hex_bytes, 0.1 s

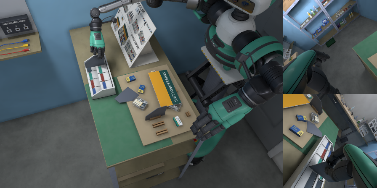R -206 928 893, -18 97 -13, 32 -7 -94, 0, tips 15 40 124, 23 53 125, 6 52 125, -10 43 56, -22 42 51. L 228 615 325, 0 100 0, 94 0 34, 96, tips 15 12 123, 21 -106 124, 4 -106 125, -13 -107 122, -28 -104 102. Base. Camera 1926, 2 82 57, 100 -3 0

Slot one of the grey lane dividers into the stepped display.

80B7FF81A800800800FFF800800800800800800800800800800800800800800800800800800800800800000800800800800800800800800800800800800800800800800800800
